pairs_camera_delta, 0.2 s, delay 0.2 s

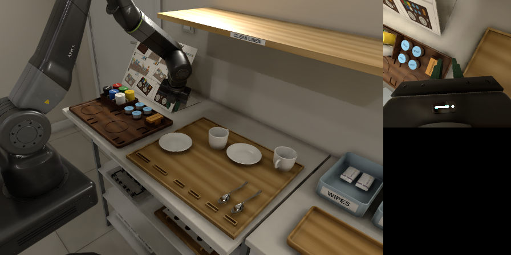R -76 -83 1110, -15 54 83, 93 37 -7, 23. Base. Camera 1459, 4 -85 -52

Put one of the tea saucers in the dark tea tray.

position x=+16 y=-20 z=+27 rotation rx=+11.4 ry=-12.6 rz=-2.7 grip=+3 | base forward=+0 left=+0 turn_left=+0.0
